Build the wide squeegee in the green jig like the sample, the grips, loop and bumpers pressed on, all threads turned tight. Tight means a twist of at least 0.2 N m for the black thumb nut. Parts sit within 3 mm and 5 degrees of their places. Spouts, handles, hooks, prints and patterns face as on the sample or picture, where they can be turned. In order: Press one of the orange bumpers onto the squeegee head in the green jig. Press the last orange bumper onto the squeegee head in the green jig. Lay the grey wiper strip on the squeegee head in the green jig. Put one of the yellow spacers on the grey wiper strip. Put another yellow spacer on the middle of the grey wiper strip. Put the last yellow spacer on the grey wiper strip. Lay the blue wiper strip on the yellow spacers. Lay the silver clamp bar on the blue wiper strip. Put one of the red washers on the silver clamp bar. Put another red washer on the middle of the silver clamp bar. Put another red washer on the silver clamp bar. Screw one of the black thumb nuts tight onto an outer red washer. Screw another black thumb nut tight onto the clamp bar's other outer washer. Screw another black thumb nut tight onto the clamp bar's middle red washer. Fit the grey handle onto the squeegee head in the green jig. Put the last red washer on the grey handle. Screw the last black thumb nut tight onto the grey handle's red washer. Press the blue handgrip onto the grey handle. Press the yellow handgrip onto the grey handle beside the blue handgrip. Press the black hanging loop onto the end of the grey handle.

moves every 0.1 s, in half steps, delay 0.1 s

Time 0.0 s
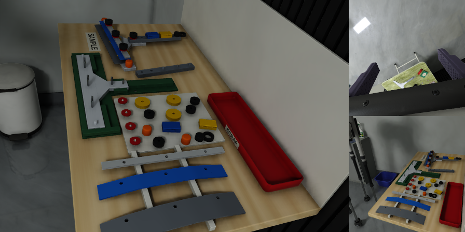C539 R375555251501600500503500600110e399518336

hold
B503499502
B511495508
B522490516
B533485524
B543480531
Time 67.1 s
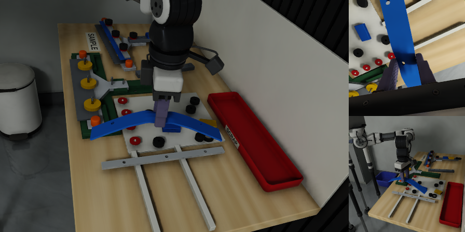C539 R506594370500600500504500400034e454551439

R418502599500560500500e387482574
R420502600500558500500e380492566
R420502600500558500500e375512558
R420502600500560500500e368518548
R420502600500560500500e361490536
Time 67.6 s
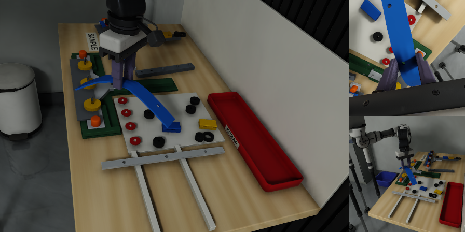C539 R484594397501600500451500413034e423550458

R420502600500558500500e358488523
R420500600502558501500e360510513
R423502597502558501500e366504501
R431502589500554500500e375484490
R440508574500546500500
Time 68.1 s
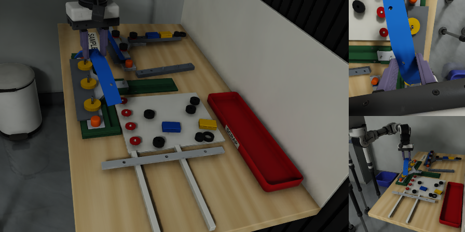C539 R462595423500600500413500451034e385550464

R461526548503530499500
R483548523502514501500
R497558507500504500500
R500558500
R501552498
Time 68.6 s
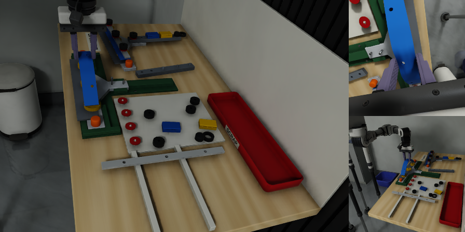C539 R455605432500600500405500468034e369554461

R500542500
R500522500
R500506500
hold
hold
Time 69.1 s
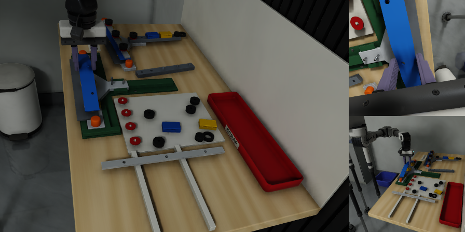C539 R455613432500600500405500468034e369558461

R501510498
R501518498
R500520500
R500516500
R500516500
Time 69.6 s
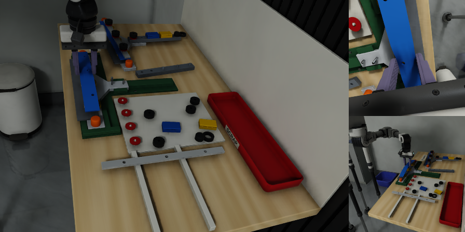C539 R455616432500600500405500468034e369560461

R500516500
R500510500
hold
hold
R500508500
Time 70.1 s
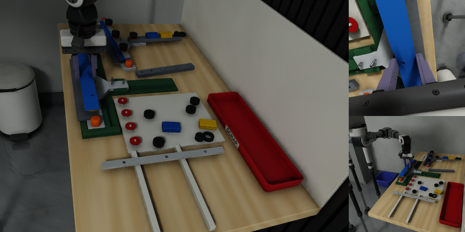C539 R455619432500600500405500468034e369561461

R500516500
R498520499
R500516500
R500508500
hold
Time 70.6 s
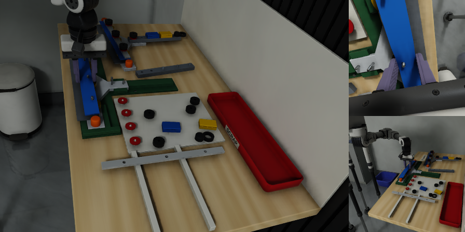C539 R455623432500600500405500468034e368563460

hold
R500502500
R500504500500500500512
R500504500
hold
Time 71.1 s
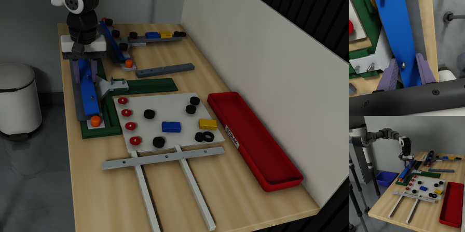C539 R455623432500600500405500468034e368563460

hold
hold
hold
hold
hold
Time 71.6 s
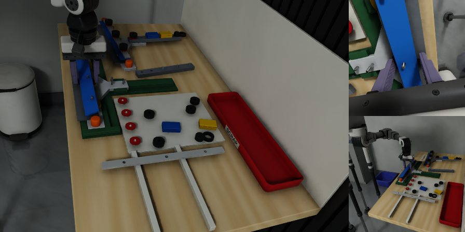C539 R455623432500600500405500468046e368563460

R500480500
R503460497500498500500
R518448480499486502500
R538448460499470502484
R561468438499452502500
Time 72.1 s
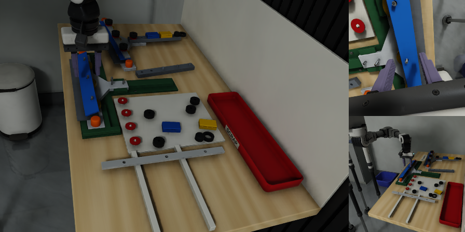C539 R457614429500600500408500461046e371559461

R577492421499440502500e621504513
R584504415499434502500e638512501
R583508413500432500500e630510493
R583506413500432500500e629508482
R584506415500434500500e628508470
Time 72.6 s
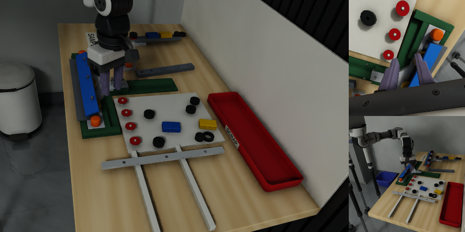C539 R479613408499600500444500417030e404559463

R584506415500434500500
R583506414500432500500
R585506413500432500500
R584508415500436500500
R577514423500444500500
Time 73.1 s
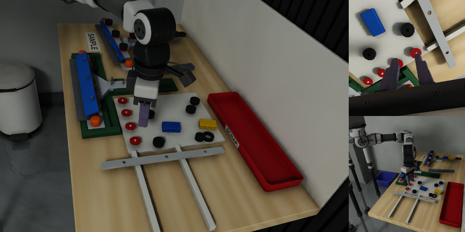C539 R502614384499600500503500400030e437560451

R567522434498456499500e570518442
R547526453499474497500e546522457
R528526473
R511516490
R503506497500500500500
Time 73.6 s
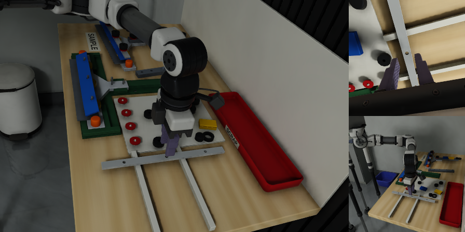C539 R516620370500600500529500404030e454564438

hold
R499500502
hold
hold
R500514500
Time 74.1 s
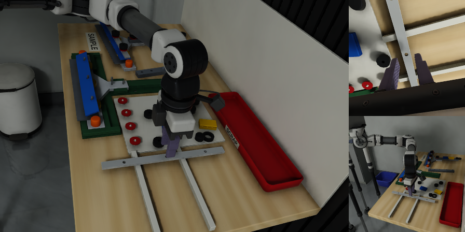C539 R516620371500600500530500404030e455564437

R502530501
R502536501
R503530499
R500516500
R500506500
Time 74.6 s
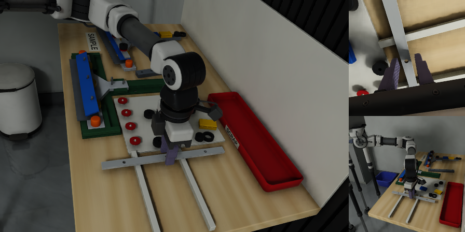C539 R516627371500600500529500404030e454567437

hold
R500500500500498500481
hold
hold
hold
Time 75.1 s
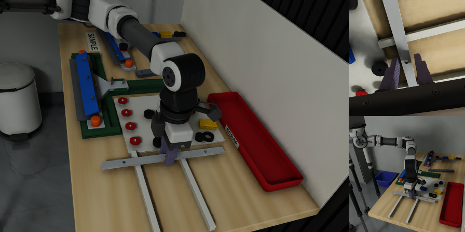C539 R516628371500600500530500405021e454567437

hold
hold
hold
R500500500500500500490
hold
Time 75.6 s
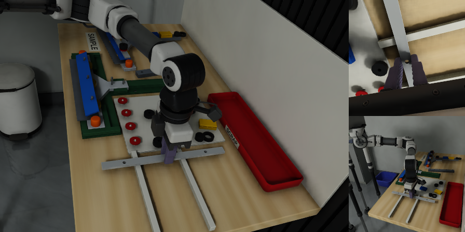C539 R516628371500600500530500405017e454567437

hold
hold
hold
hold
hold
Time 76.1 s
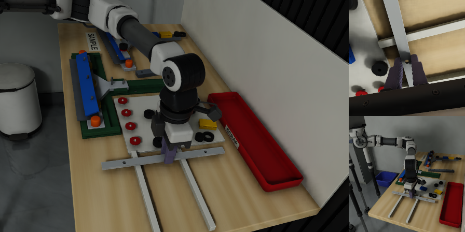C539 R516628371500600500530500405017e454567437

R500480500
R498458504500502500500
R487434514500510500500
R473422530500520500500
R451442555500538500500
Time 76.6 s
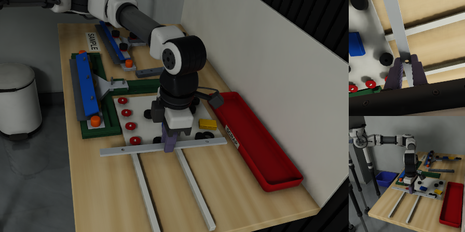C539 R514617373500600500525500403017e454563439

R431474579500554500500
R422492590498562499500e399502568
R419496593500564500500e391506562
R419498593500564500500
R421500592500564500500
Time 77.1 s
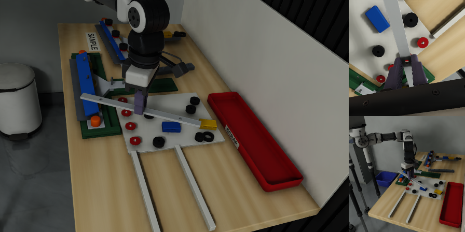C539 R495611395500600500473500404017e431560455

R421500592500564500500
R421500592501564498500
R421500592501562498500
R422498590502562501500
R426498585502560501500e384500498
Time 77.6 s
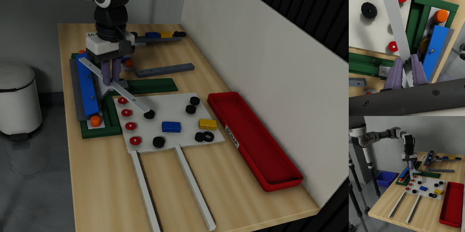C539 R473611420501600499424500435017e397559464

R435500576503554499500
R452500557500540500500
R470500537500526500500
R485500518502512501500
hold
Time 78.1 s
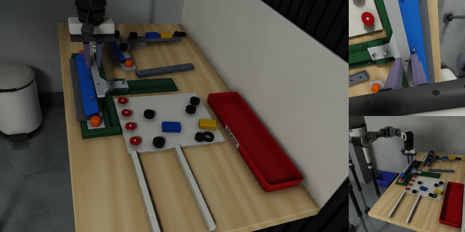C539 R459611435500600499405500468017e373559462

hold
hold
R493506492
R485512484
R487516485
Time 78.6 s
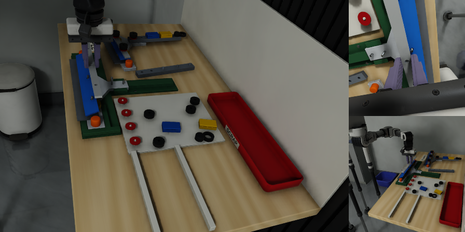C539 R458612434500600500405500468017e372558462

R491518491
R495520496
R498522499
R500522500
R500522500
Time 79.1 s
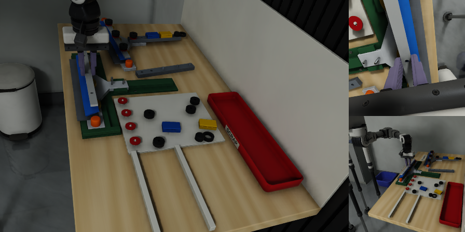C539 R456618433500600500405500468017e370561461

R501522498
R501520498
R500512500
R500504500498500499500
hold
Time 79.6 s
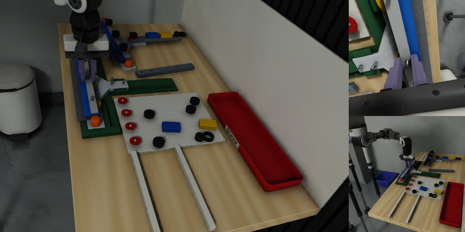C539 R456622433500600501405500468017e370563461

hold
R500500500498500499510
R500500500498500499509
hold
hold
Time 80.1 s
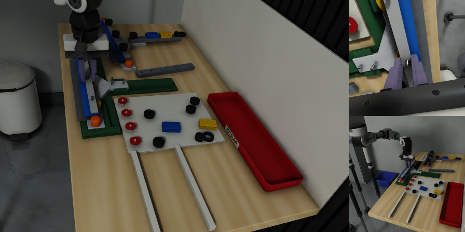C539 R456622433500600500405500468023e370563461

R500502500500500500500
hold
hold
hold
R500482500
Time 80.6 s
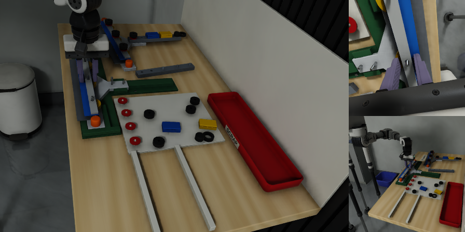C539 R456622433500600500405500468026e370564461

R503464497e505492502
R522454490e532486508
R545458479500500500513
R572482467
R590508457
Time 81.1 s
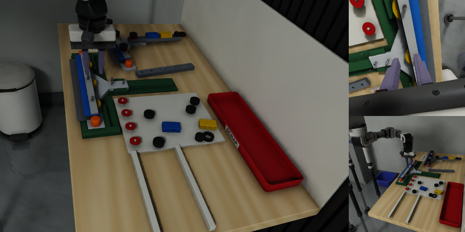C539 R463613430500600500405500468026e376560462

R588524456
R574530463
R548528476
R528524486
R513514495500500500500
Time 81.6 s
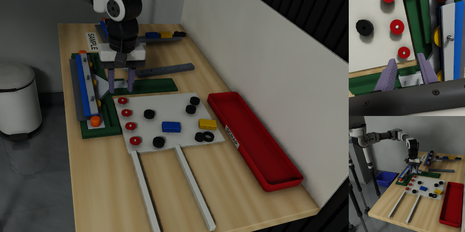C539 R482619420500600500405500468039e401562463

hold
R500500500
hold
R500502500
R500516500
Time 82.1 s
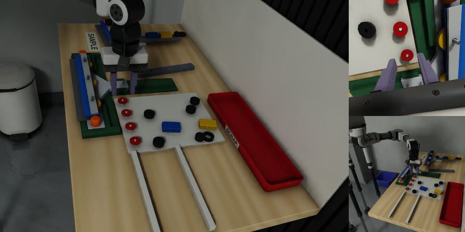C539 R483621420500600500405500468039e403563463

R499528502
R499532502
R500530500
R500518500
hold
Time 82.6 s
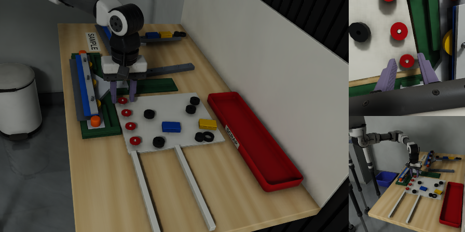C539 R483628420500600500405500468039e403566462

hold
R500498500500500500482
hold
R500500500
hold
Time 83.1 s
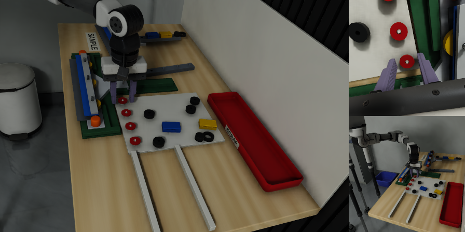C539 R483628420500600500405500468039e403566462

hold
hold
hold
R500500500500500500493
R500500500500500500504
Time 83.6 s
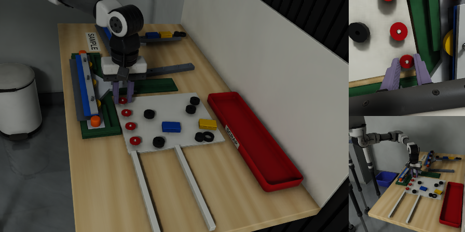C539 R483628420500600500405500468026e403566462

hold
hold
hold
hold
hold
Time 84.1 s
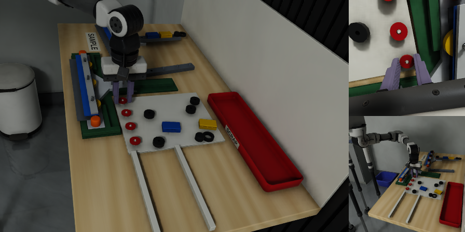C539 R483628420500600500405500468026e403566462

hold
R500480500e497500501
R498456499
R484432493
R464420482
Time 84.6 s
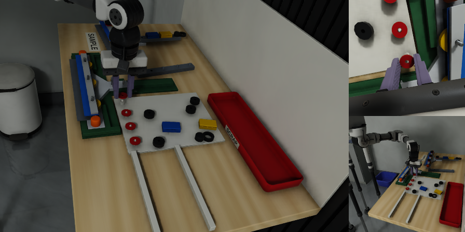C539 R482621420500600500405500468026e403565462

R439438466
R423466456
R431484462
R454492475
R478498486
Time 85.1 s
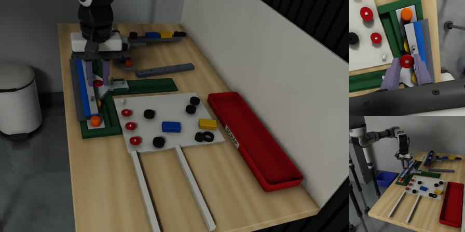C539 R467609411500600500405501468026e394558464

hold
hold
hold
R499512497
R498524495
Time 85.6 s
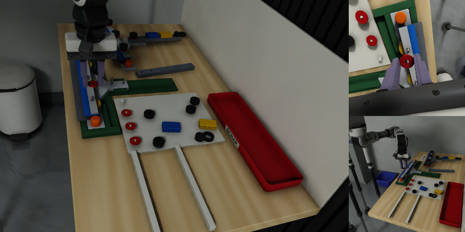C539 R465610410500600500405500468026e393558464

R498534495e498522499
R499536497e499526497
R499530497
R501522498
R500520500
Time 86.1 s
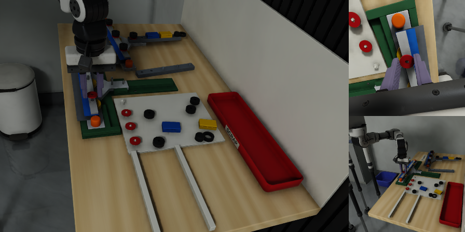C539 R465618409500600500405500468026e392563463

R500518500
R500510500
hold
R500500500
hold
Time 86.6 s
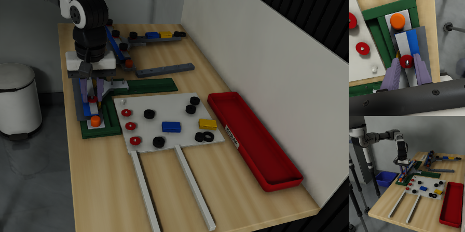C539 R465621409500600500405500468026e392564463

R500500500500500500510
R500500500500500500509
hold
hold
hold
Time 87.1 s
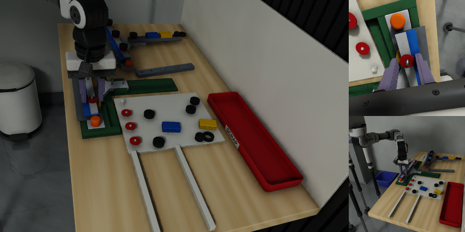C539 R465621409500600500405500468036e392564463

hold
hold
hold
R500480500
R506462501500500500504
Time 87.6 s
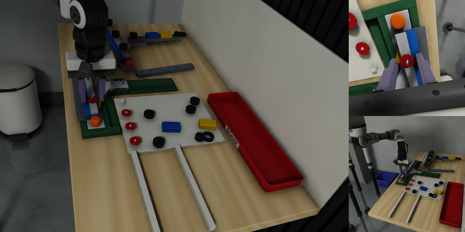C539 R465621409500600500405500468035e392564463

R538464499
R572478495
R589504492
R588528494
R565534497e554524487
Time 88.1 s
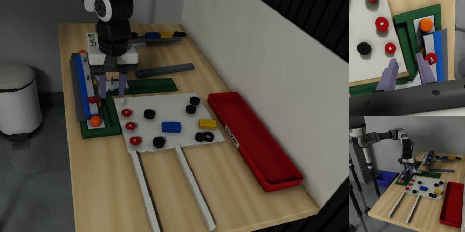C539 R480616408500600500405500468035e406561463

R538530498e531524490
R516516498e513510495
R504506500
hold
hold
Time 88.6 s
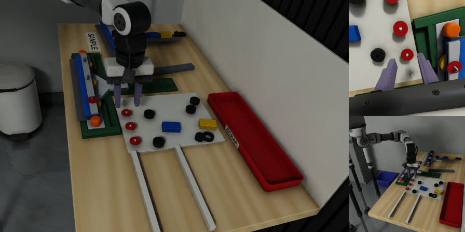C539 R488621407500600500405500468039e414564460

hold
hold
R500514500
R500530500
R500534500
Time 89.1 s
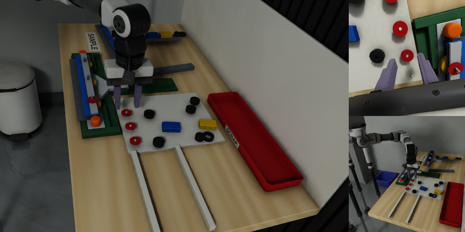C539 R487623407500600500405500468039e414565460

R501528498
R500516500
R498506499
hold
R500500500498500499483
